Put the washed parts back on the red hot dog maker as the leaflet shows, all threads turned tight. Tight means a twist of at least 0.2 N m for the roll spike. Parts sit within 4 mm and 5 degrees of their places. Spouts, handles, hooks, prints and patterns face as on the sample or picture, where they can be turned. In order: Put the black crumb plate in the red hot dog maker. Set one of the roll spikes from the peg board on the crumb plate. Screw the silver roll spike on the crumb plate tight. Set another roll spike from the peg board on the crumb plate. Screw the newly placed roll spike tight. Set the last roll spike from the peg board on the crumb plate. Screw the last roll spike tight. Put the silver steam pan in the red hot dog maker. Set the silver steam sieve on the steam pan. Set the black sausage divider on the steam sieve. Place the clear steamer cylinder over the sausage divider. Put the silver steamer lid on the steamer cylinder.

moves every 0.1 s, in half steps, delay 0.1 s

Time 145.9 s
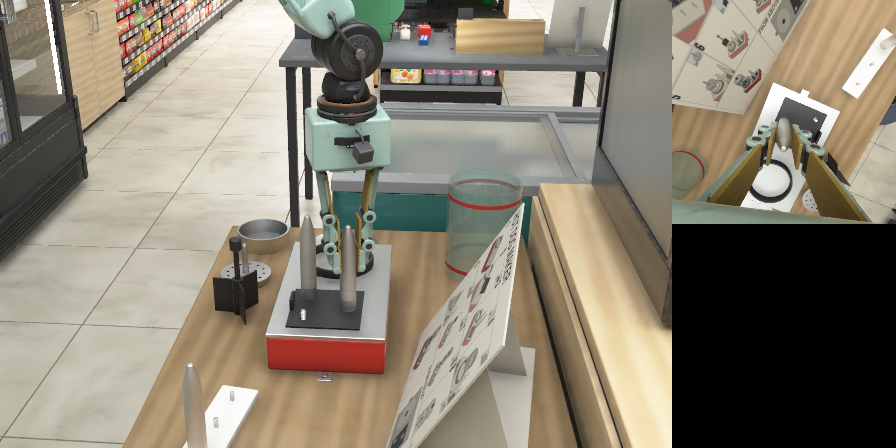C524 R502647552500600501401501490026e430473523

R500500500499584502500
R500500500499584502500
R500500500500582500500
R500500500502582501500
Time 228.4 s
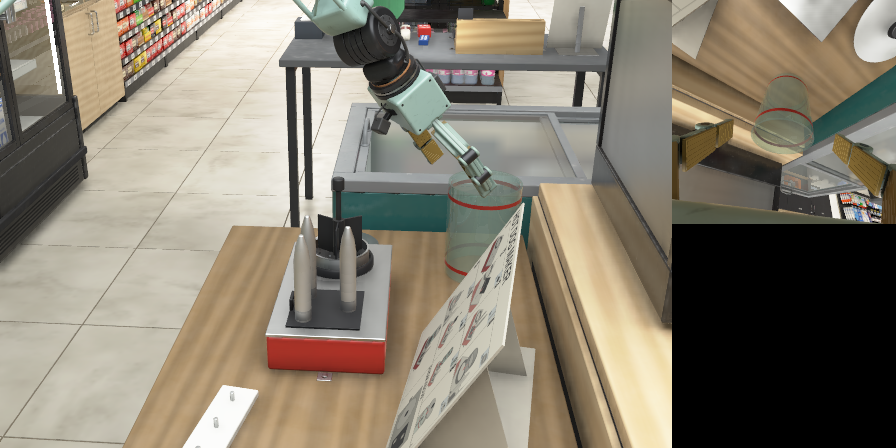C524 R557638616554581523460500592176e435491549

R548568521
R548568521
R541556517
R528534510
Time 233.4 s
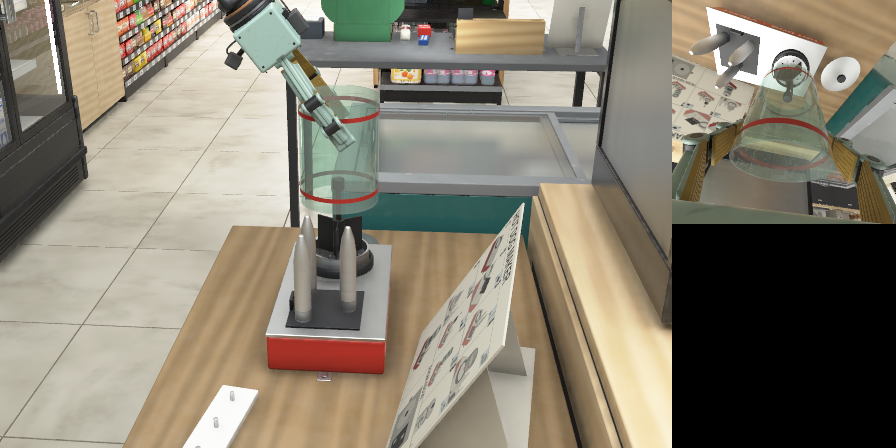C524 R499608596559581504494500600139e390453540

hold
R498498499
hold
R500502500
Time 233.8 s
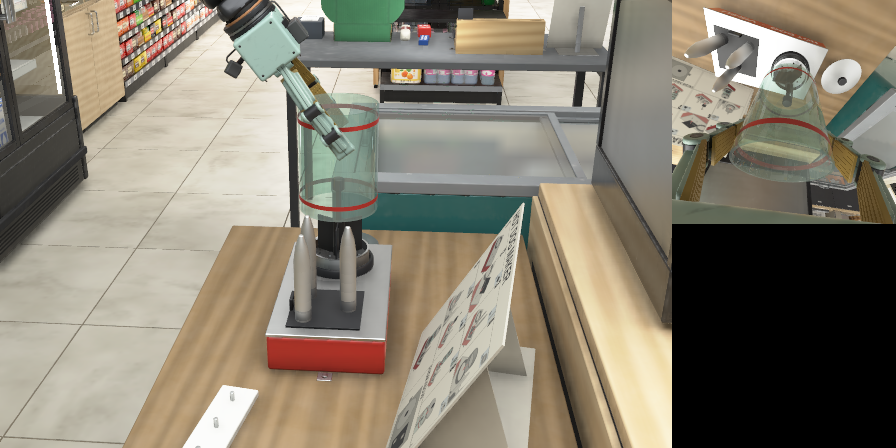C524 R499610596559581504494500600139e391454541

R500516500
R500538500501500498500
R500568500
R498588499
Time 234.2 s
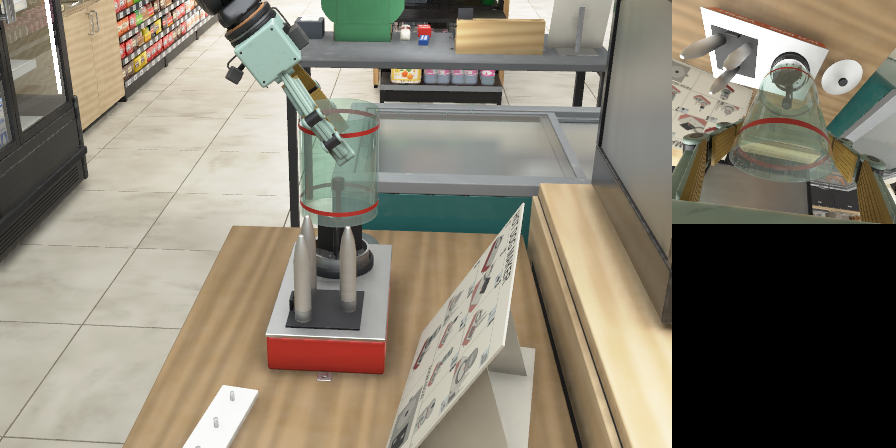C524 R499614596559581504494499600139e393455542

R498588499
R498574499
R496552498
R498536499
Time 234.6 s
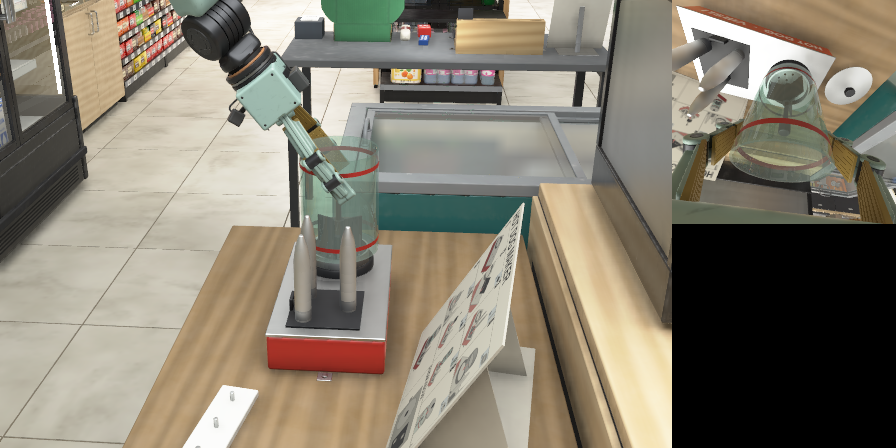C524 R499632596560580504494499600139e402464551

R498524499
R498518499
R498512499
hold
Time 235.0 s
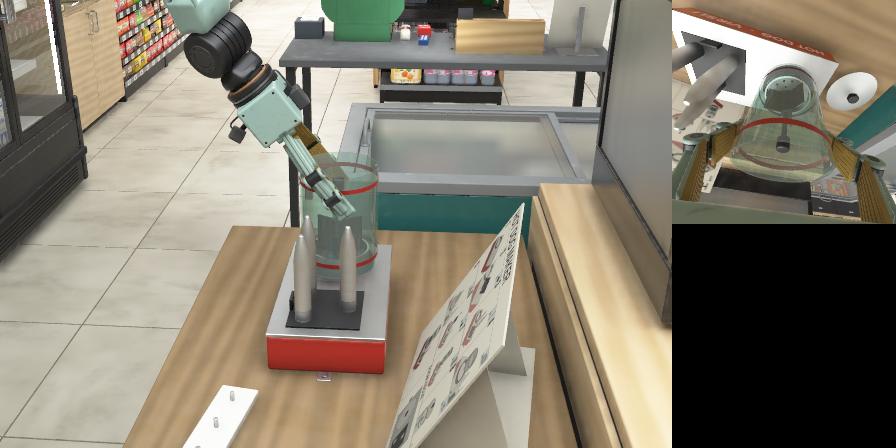C524 R499638596559580504494499600139e405468553

hold
hold
R500498500500500500500
hold
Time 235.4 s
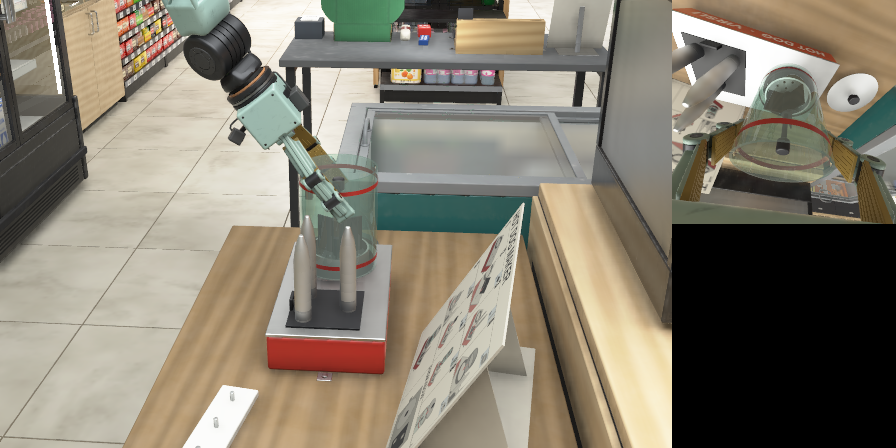C524 R499639596559580504494500600139e405468554

hold
hold
R500500500500500500521
hold
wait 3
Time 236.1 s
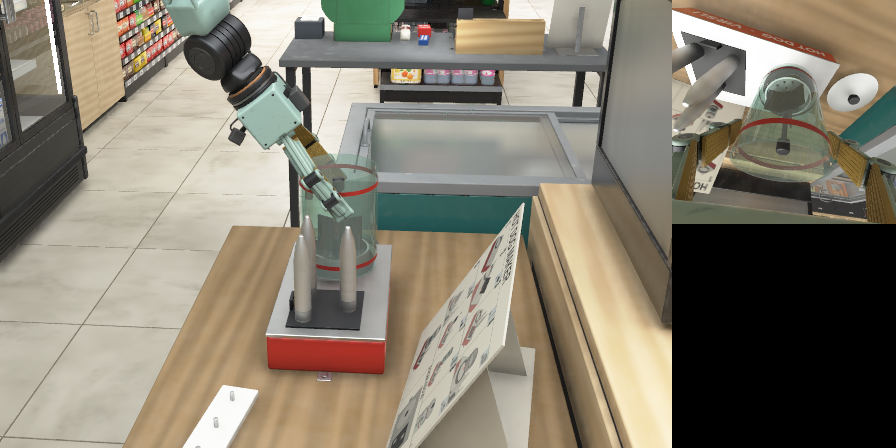C524 R499639596559580504494500600159e405468554

hold
hold
R491488500
R479472498
R461446497
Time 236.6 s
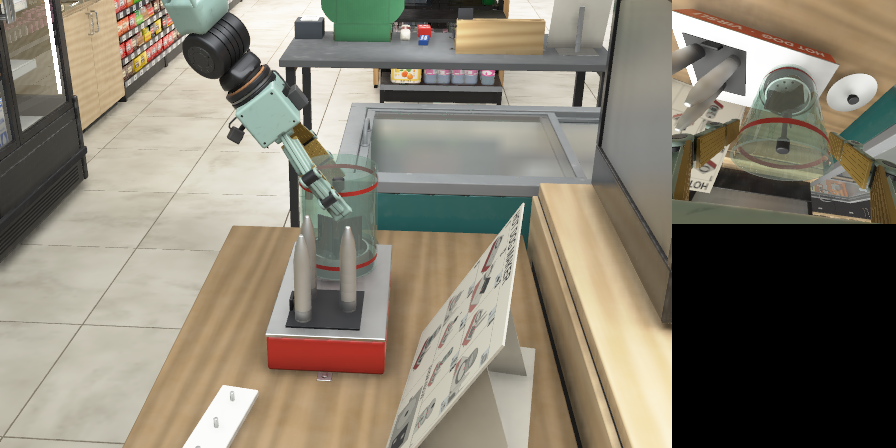C524 R498637596559580504494500600160e404468553

R446428496
R435414495
R432408496499500502460
R431410498499500502460
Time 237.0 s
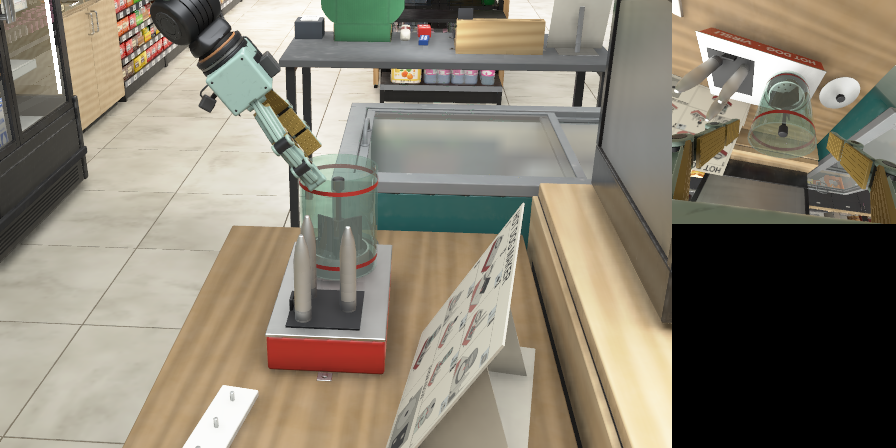C524 R486621595560580505493499600160e392457547

R429412501499500502460
R433426517499498502460
R440446536499496502460
R460490558498496504460
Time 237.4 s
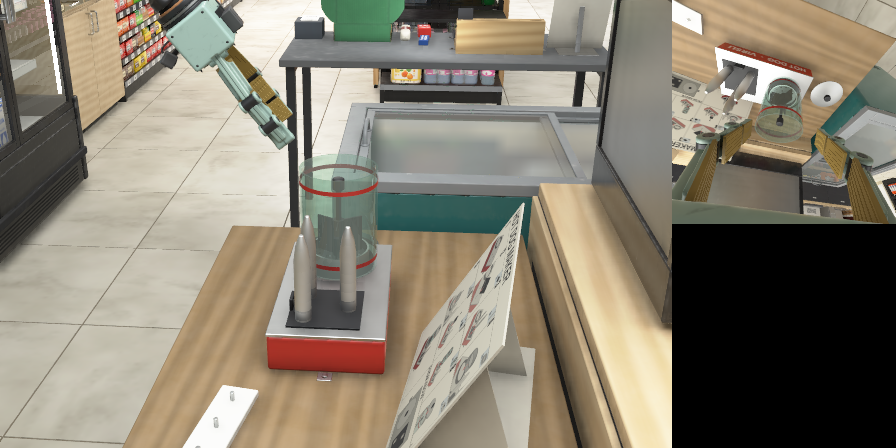C524 R472604597560580506492499600114e374445537

R485532576497494505460
R510568584497494505465
R522582579499494506500
R528586576502492505500
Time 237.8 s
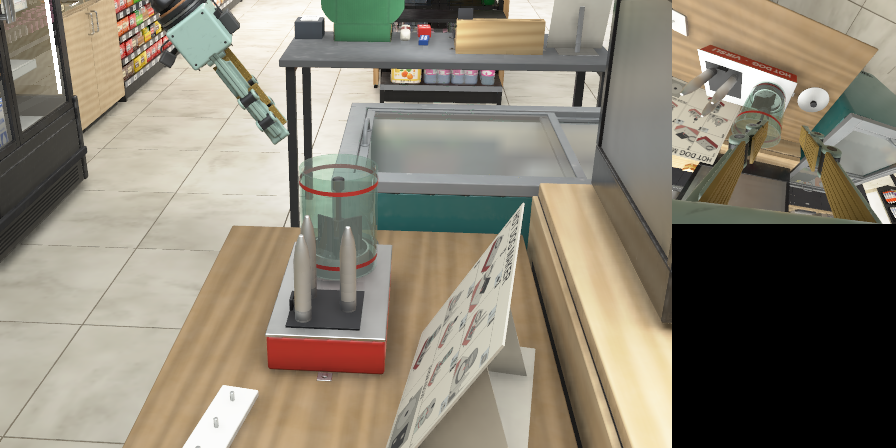C524 R469611613557582506489501599058e374449546

R532586573503490504500
R530586572503490504500
R530586572504490502500
R533590570504490502500
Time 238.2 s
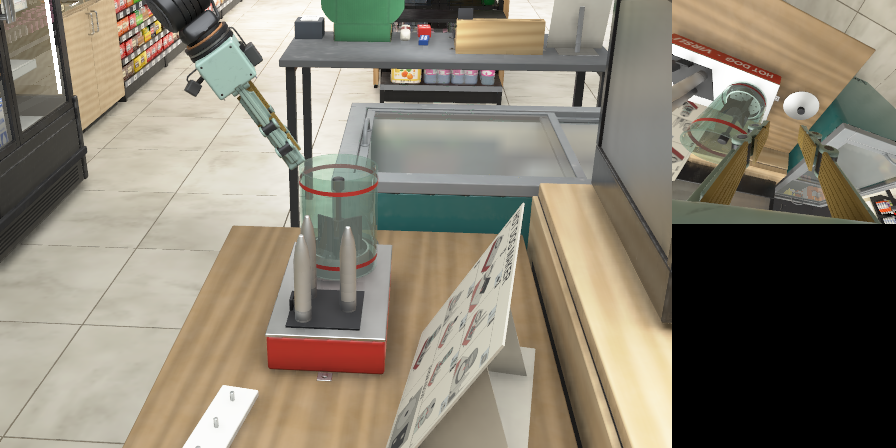C524 R475630628554584508484501599058e386463562

R537590567502490501500
R545592555
R549596544504494500500
R552592530504496500500
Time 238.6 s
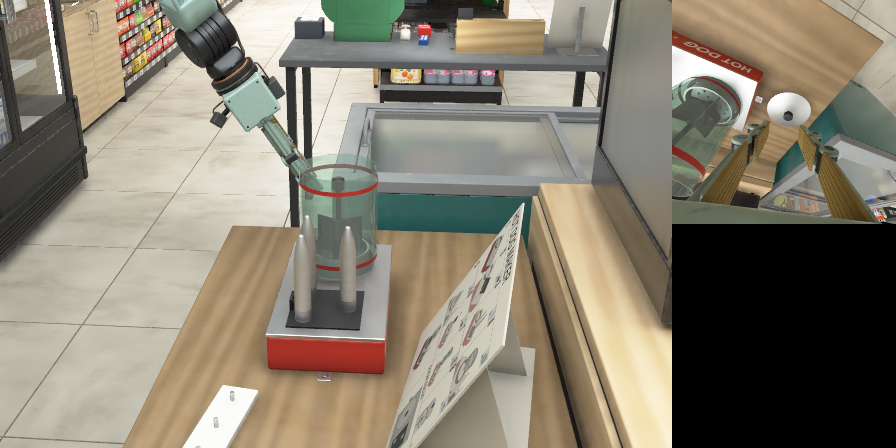C524 R482647639552585510479502598058e397479576

R553584519
R542564511
R529542506
R514518503
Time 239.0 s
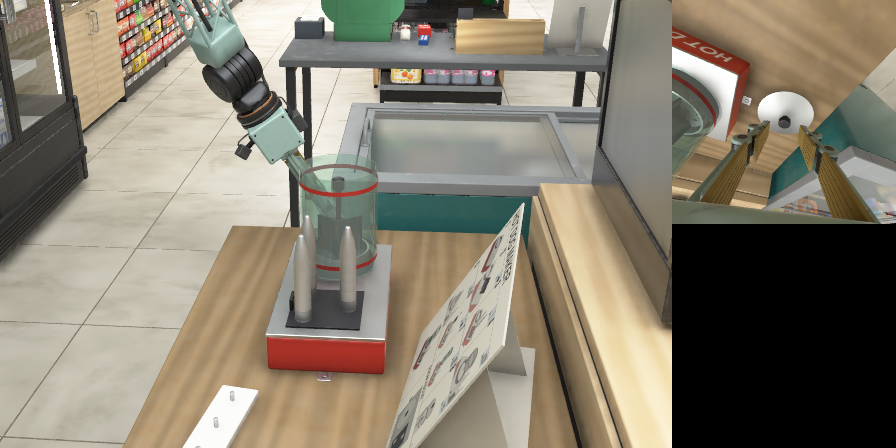C524 R493666644551585511478501598058e407494584

hold
hold
R502500501
hold
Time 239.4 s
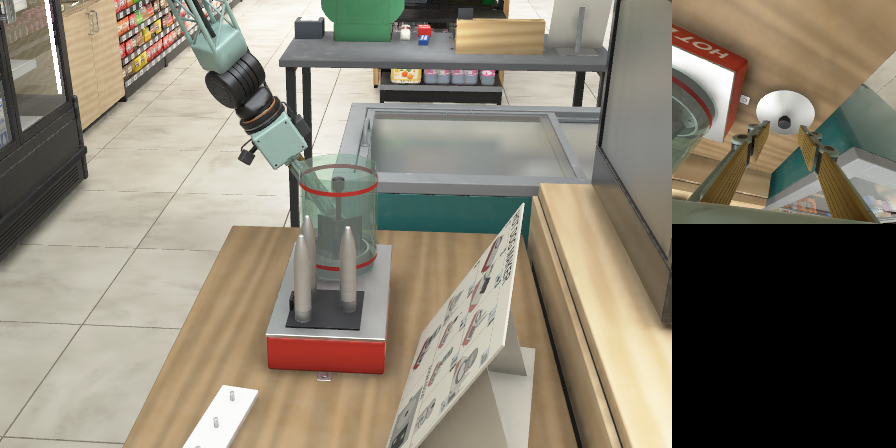C524 R494667644552585512478500597058e409496584

hold
R508514502
R516528504
R524542506
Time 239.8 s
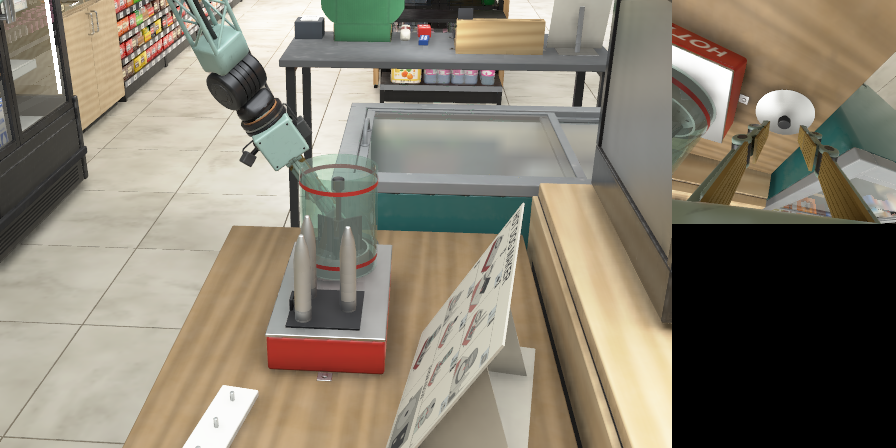C524 R495669645552585512478500597058e410497585

R527542505
R522534505
R514524503
R507508504
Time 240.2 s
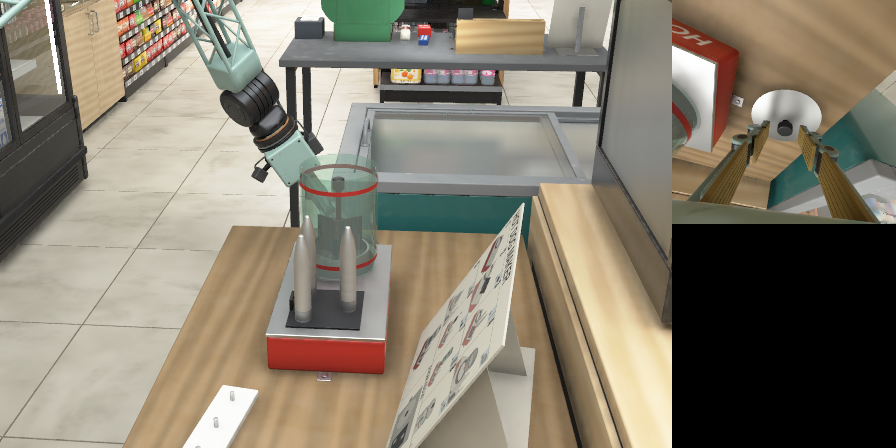C524 R500677645551585512478500598058e415505587

hold
hold
R497500501500500500460
R499500502500500500460
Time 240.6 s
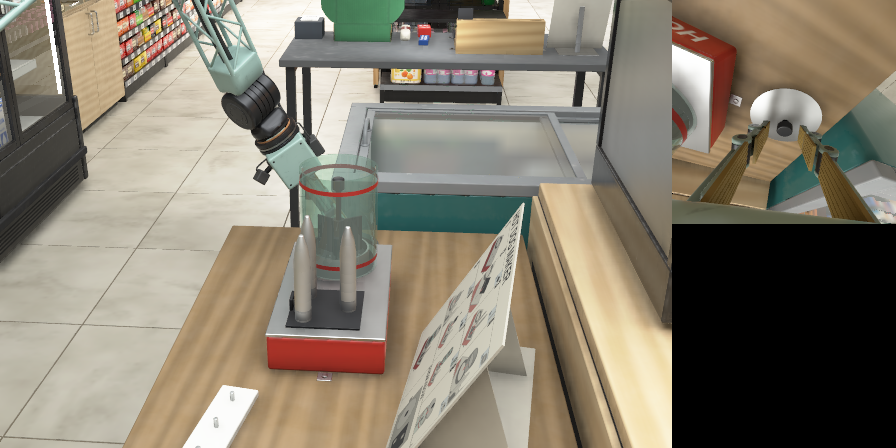C524 R500677646552585512478500597058e416506588

R500500500500500500460
R500500500500500500460
R500500500500500500461
hold
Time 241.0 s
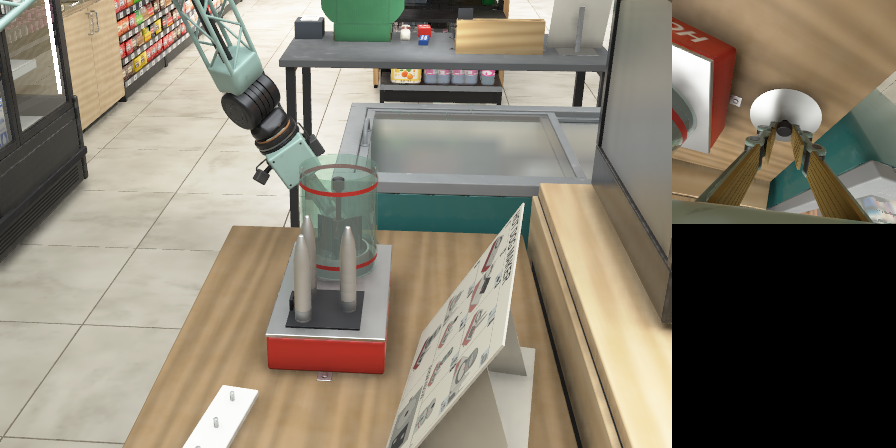C524 R500677646552585512478500597029e415506588

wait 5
R500482500
R500460500
R498430499
R501408498
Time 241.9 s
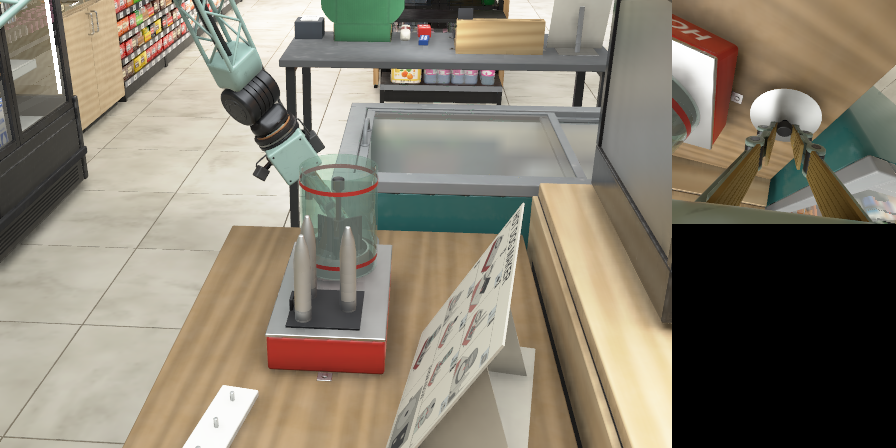C524 R500674646552585512478500597029e414504586

R500394496
R500390496499498502500
R501388494
R504388493
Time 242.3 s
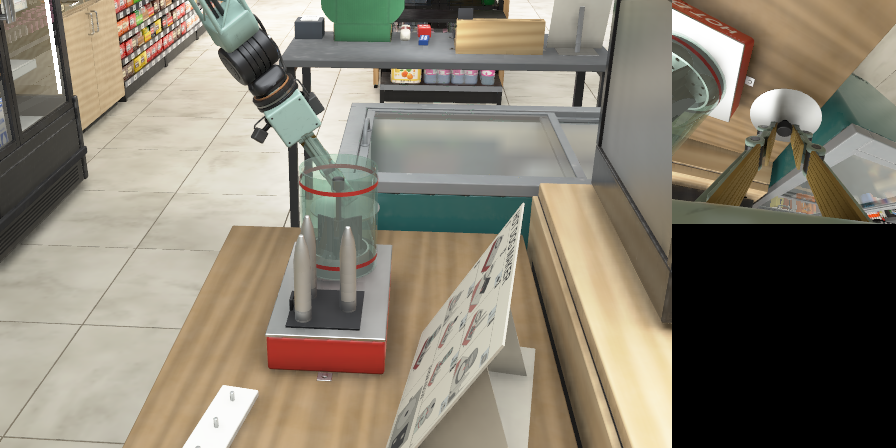C524 R500653645551585513477500597029e408489579

R506388489
R507388486500498500500
R508388481
R509390475
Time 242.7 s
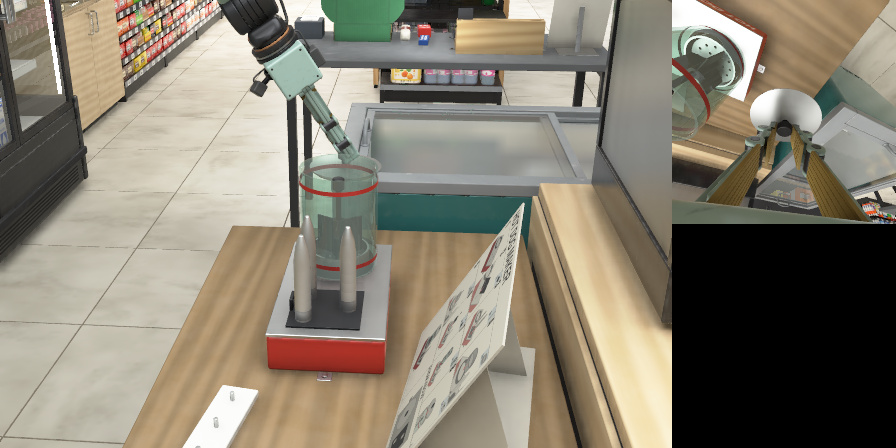C524 R501633644551585513476500597029e401476568

R513396466
R515404454498500499500
R522428437
R525456418501498498500
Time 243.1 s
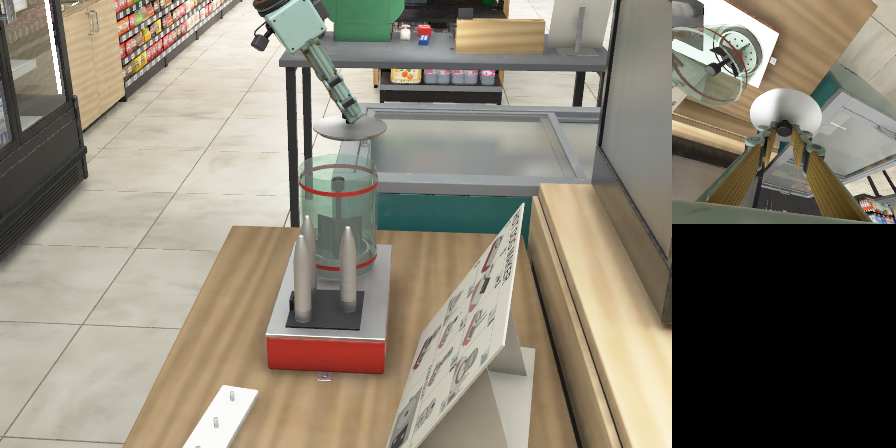C524 R503607636551585514475500597029e396464557

R512486405
R491504396
R476512395
R467514399
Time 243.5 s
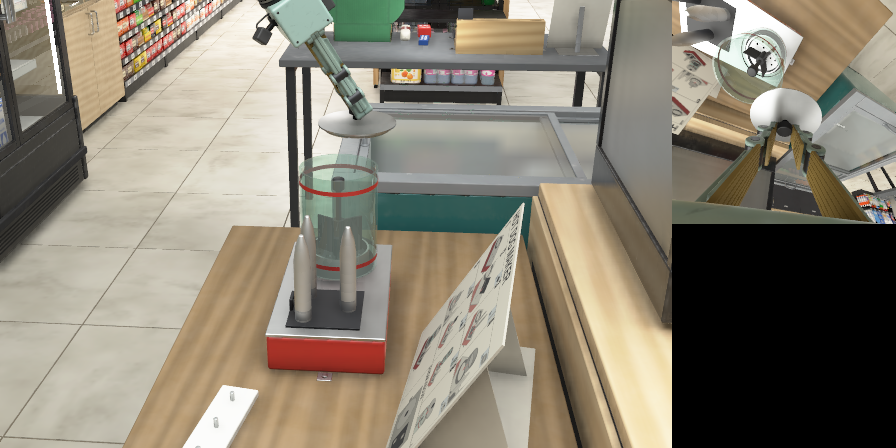C524 R506602620551584516473498596029e394456543

R465514412
R470514428
R482522457495502504500
R491524482
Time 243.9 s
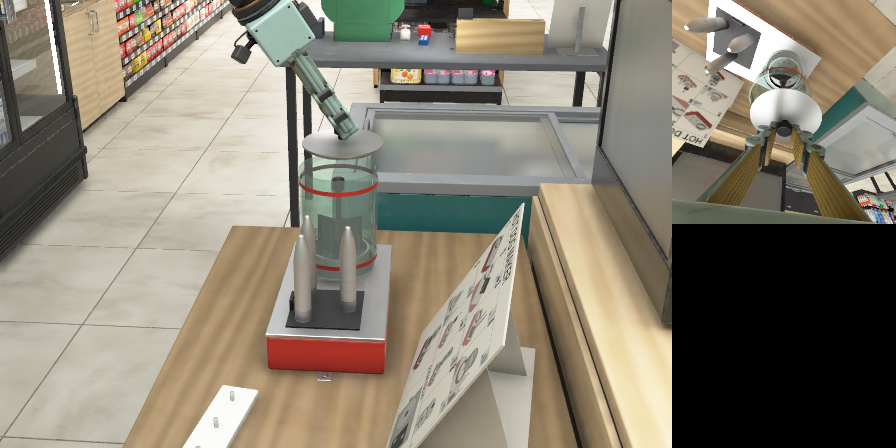C524 R499606598552584516473498596029e390450533

R499518497
R500508500498500499500
hold
hold
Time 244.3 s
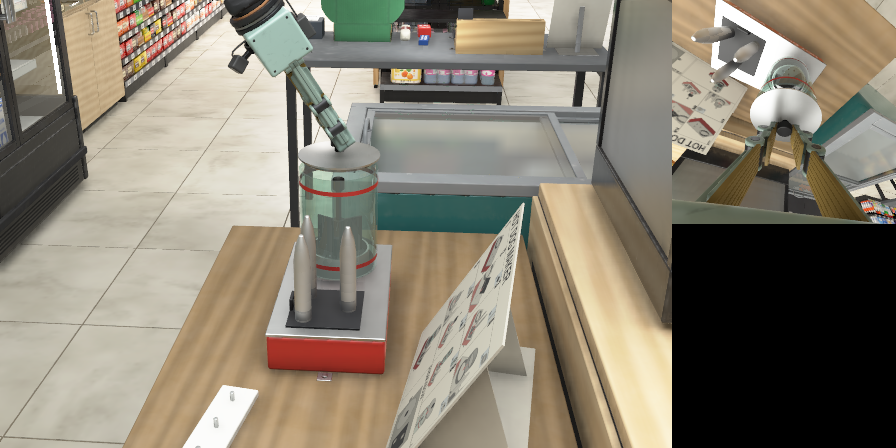C524 R498609596551585514474500596029e391451534

R500508500
R500514500
R502520501
R500518500
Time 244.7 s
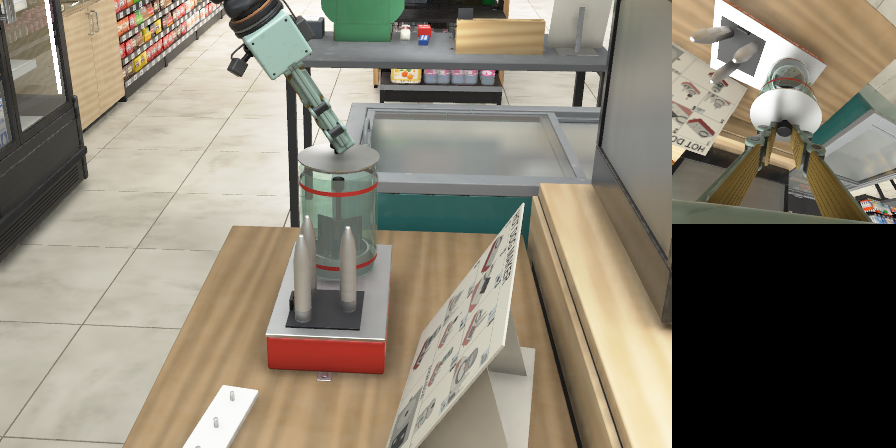C524 R498611596551585515473500596029e392452534

R500516500
R498514499
hold
hold
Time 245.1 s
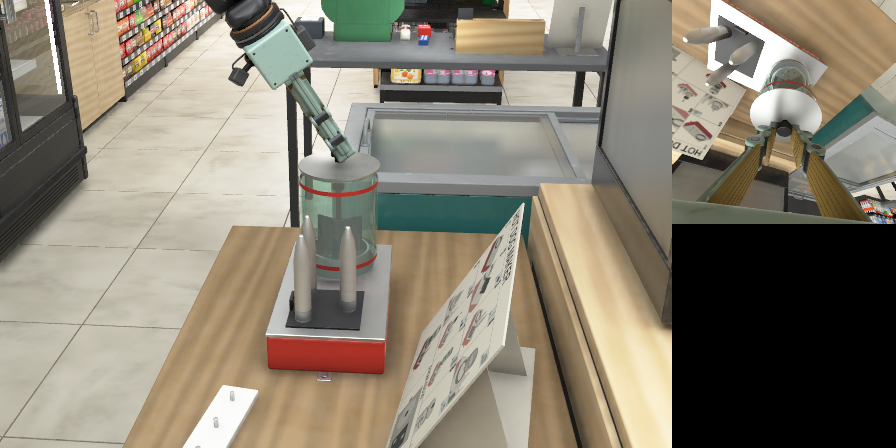C524 R498614596551585515473500596029e394453536

hold
R500502500499500502519
hold
hold
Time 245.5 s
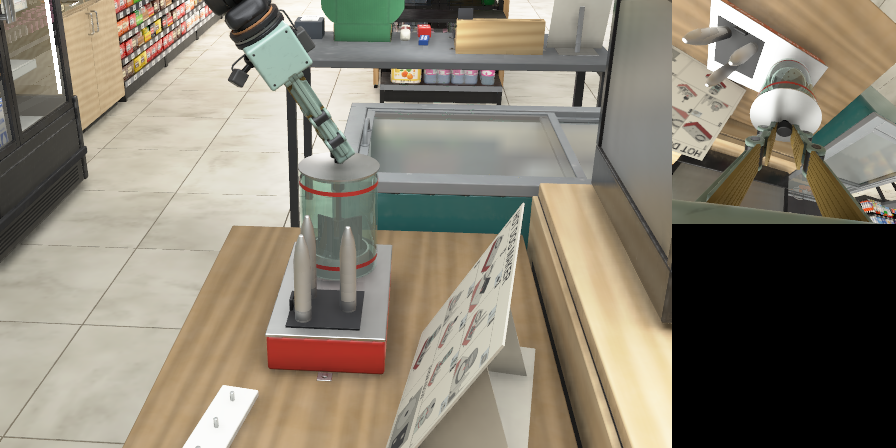C524 R498615596551585514473499596029e394453536

hold
hold
hold
R500498500
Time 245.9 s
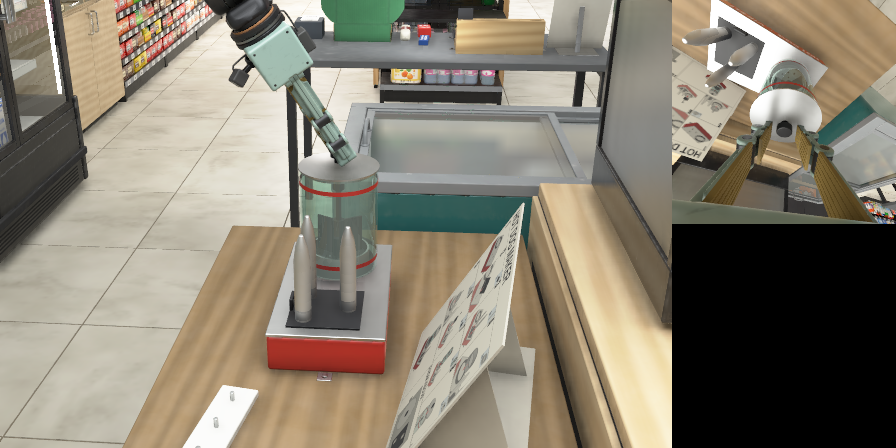C524 R498615596550585514473500596048e394453536

R494488499
R484474496
R472454492
R466438491
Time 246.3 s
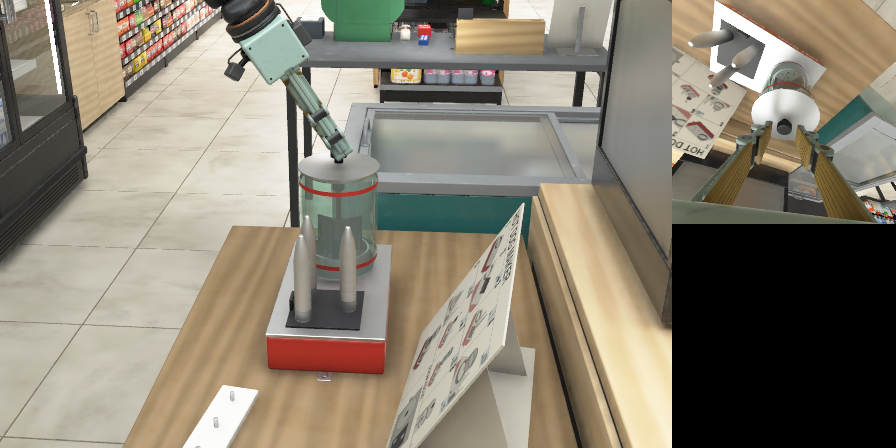C524 R496612595551585514473500596048e392452535

R463424489
R461420488
R464428490
R471440491
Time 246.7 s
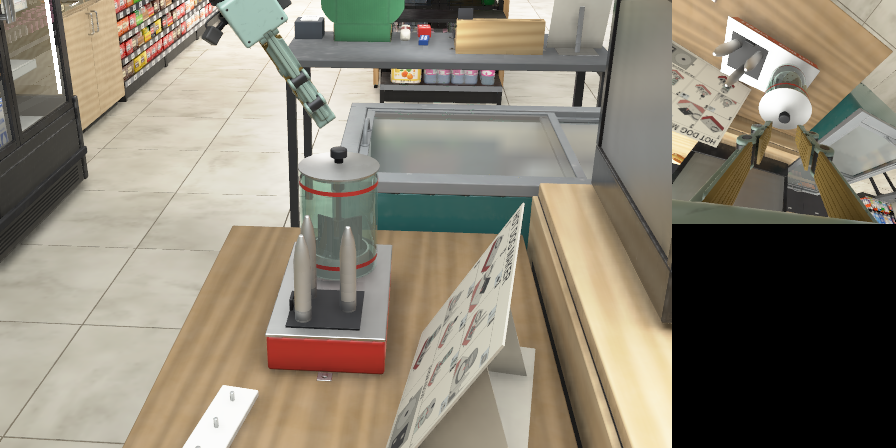C524 R488595593551585515473499596048e379444527

R480458494
R488474496
R496490500
hold
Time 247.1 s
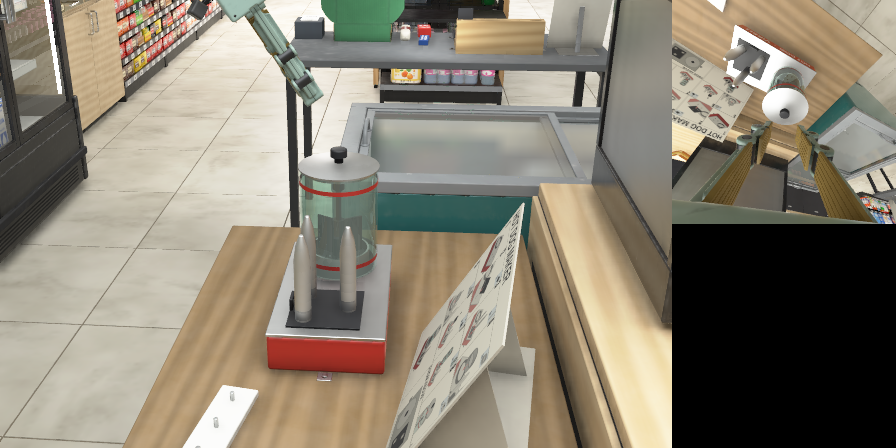C524 R484587592551585514473500596048e372439521

R500500500
hold
hold
hold
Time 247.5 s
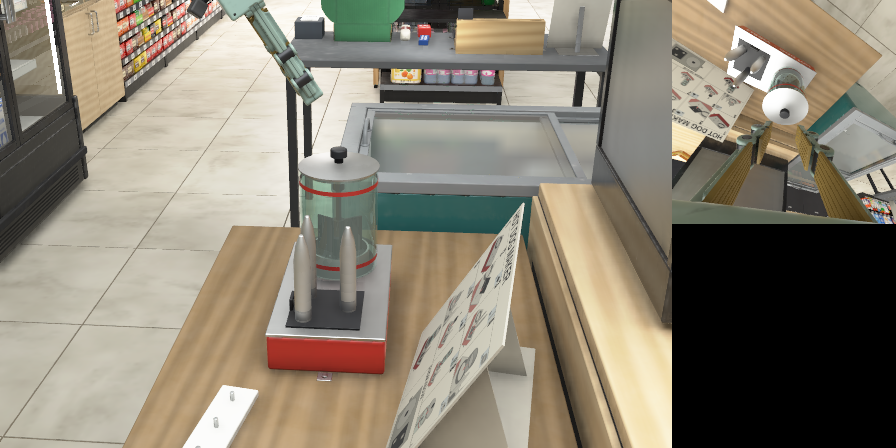C524 R484586592551585514473500596048e371439521

hold
hold
hold
hold
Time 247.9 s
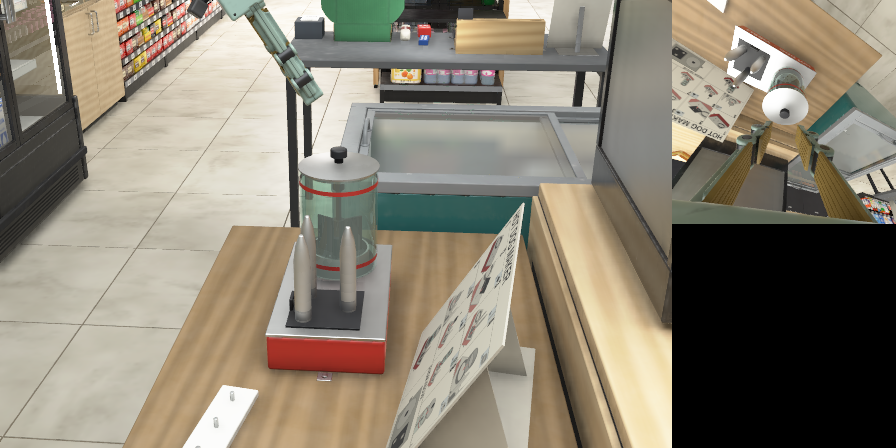C524 R484586592550585514473500596048e371439521

done
